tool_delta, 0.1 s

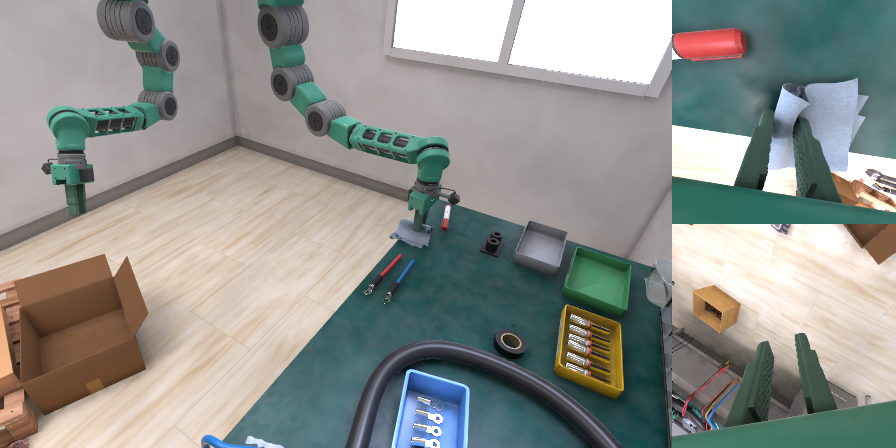R -694 606 883, 2 91 -42, -4 42 91, 24. L 267 662 934, 0 100 0, -60 0 -80, 22. Base. Camera 1439, 2 57 82, 100 -3 0

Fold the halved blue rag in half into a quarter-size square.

R500500500 L500493494500500500518 B500500500
